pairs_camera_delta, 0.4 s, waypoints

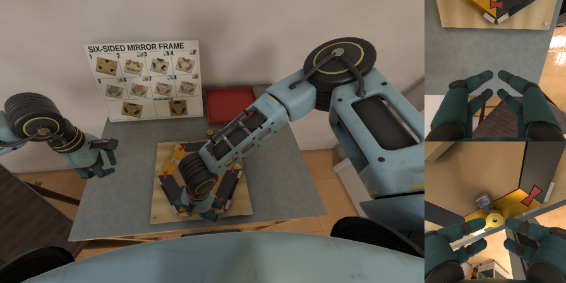R -44 207 511, -6 64 76, 92 34 -21, 25, tips 18 -21 109, 19 21 109, -19 21 109, -19 -21 109. L -313 73 480, 0 53 85, 10 85 -52, 7, tips 19 12 131, 19 -11 131, -19 -12 131, -19 11 131. Base. Head -5 58. Camera 587, 0 -53 -85

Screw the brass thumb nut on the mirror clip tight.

R: position x=+9 y=+3 z=-1 rotation rx=-0.1 ry=-14.3 rz=-23.2 grip=-1 thumb thumb_x=+0 thumb_y=+0 thumb_z=+0 index index_x=+0 index_y=+0 index_z=+0 middle middle_x=+0 middle_y=+0 middle_z=+0 ring ring_x=+0 ring_y=+0 ring_z=-1 | L: position x=+0 y=+0 z=+0 grip=+1 thumb thumb_x=+0 thumb_y=-1 thumb_z=-1 index index_x=+0 index_y=+1 index_z=-1 middle middle_x=+0 middle_y=+0 middle_z=+0 ring ring_x=+0 ring_y=+0 ring_z=+0 | base forward=+0 left=+0 turn_left=+0.0
